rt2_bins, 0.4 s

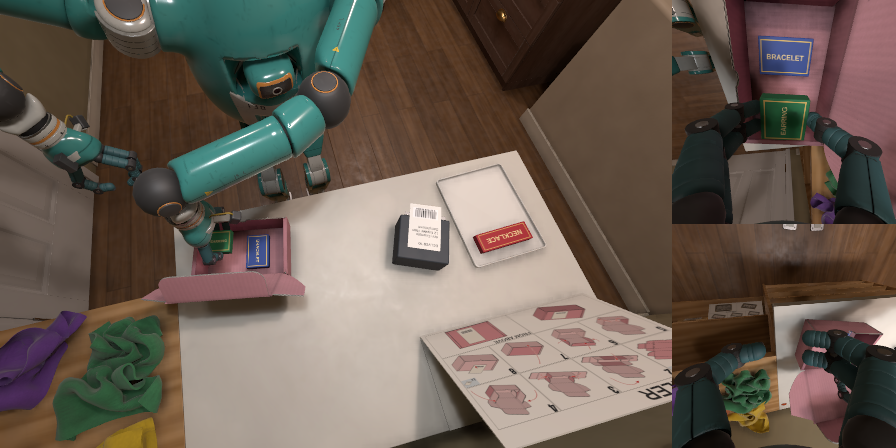R 330 -347 180, 17 20 -96, -5 98 20, 36, tips 0 -27 130, 12 26 130, -12 26 131. L 479 -182 119, 0 0 -100, 99 -17 0, 47, tips 0 32 145, 12 -32 146, -12 -32 146. Base. Camera 736 21 751, -35 8 -93, 24 97 0

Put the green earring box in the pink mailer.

0 128 128 128 128 128 128 183 128 128 128 128 128 128 128 128 128 130 128 89 128 128 128 190 128 128 128 128 128 128 128 128 128 128 128 128
